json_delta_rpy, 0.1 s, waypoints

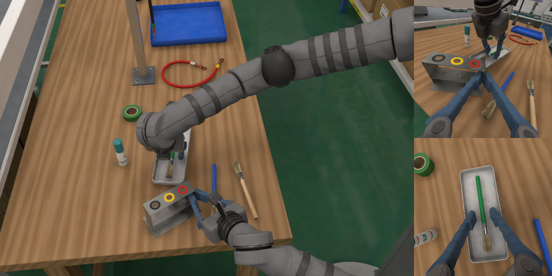R 634 -375 23, -11 -45 -89, -97 23 0, 34. L 589 -189 57, 38 -84 -38, -91 -41 0, 1. Camera 633 394 922, -9 -67 -74, -99 16 -2

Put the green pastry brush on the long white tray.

{"right": {"position": {"x": 0.0, "y": 0.1, "z": 3.8}, "rotation": {"roll": 0.7, "pitch": -0.3, "yaw": 0.0}}, "left": {"position": {"x": -0.6, "y": 0.1, "z": 0.3}, "rotation": {"roll": 0.2, "pitch": -0.2, "yaw": -0.1}}}
